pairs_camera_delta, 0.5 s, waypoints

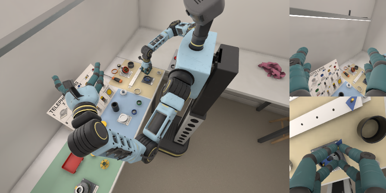R 14 -212 1203, 0 55 83, 69 -60 40, 1, tips 18 -7 131, 19 10 131, -19 7 130, -19 -6 130. L -210 -65 447, -37 -73 58, 93 -34 16, 112, tips 19 66 131, 19 -66 131, -19 -66 131, -19 66 131. Base. Camera 937, 0 -56 -83

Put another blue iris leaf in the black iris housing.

R: position x=+39 y=+22 z=-12 rotation rx=-0.3 ry=-34.5 rz=-52.0 grip=-1 thumb thumb_x=+0 thumb_y=+3 thumb_z=-1 index index_x=+0 index_y=-5 index_z=-2 middle middle_x=+0 middle_y=-3 middle_z=-1 ring ring_x=+0 ring_y=+3 ring_z=-1 | L: position x=+0 y=+0 z=+0 rotation rx=+0.0 ry=-0.1 rz=+0.0 | base forward=+0 left=+0 turn_left=+0.0
